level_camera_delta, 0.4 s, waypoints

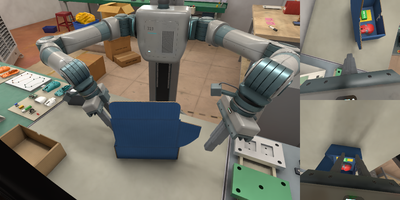R -144 505 471, 39 92 -1, 2 0 100, 43. L 180 442 314, -27 96 2, 3 -1 100, 0. Base. Camera 595, -1 63 78, 100 1 0

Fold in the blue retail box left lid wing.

R500509501500500502501 L467500503499500500500 B500500500
